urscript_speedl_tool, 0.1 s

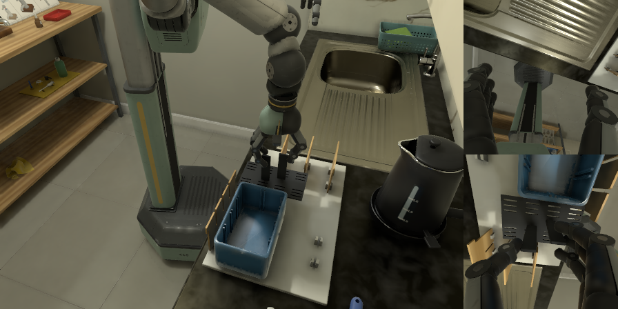R 104 535 605, 0 100 1, -99 0 12, 57, tips 0 -35 145, 23 27 146, 0 39 147, -23 27 146. L 250 351 1080, 0 100 0, -7 0 -100, 126, tips 0 76 145, 23 -74 147, 0 -74 147, -23 -74 147. Base. Camera 693, 0 66 75, 100 1 0

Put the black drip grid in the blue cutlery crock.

speedl(in_tool([0.009, -0.001, -0.138, 0.00, 0.00, 0.00]), a=5) # right
rq_move(170) # right
set_thumb([0.000, 0.000, 0.000]) # right
set_index([0.000, 0.000, 0.000]) # right
set_middle([0.000, 0.000, 0.000]) # right
set_ring([0.000, 0.000, 0.000]) # right
speedl(in_tool([0.000, 0.000, 0.000, 0.00, 0.00, 0.00]), a=5) # left
rq_move(0) # left
set_thumb([0.000, 0.000, 0.000]) # left
set_index([0.000, 0.000, 0.000]) # left
set_middle([0.000, 0.000, 0.000]) # left
set_ring([0.000, 0.000, 0.000]) # left
set_base([0.000, 0.000, 0.00])
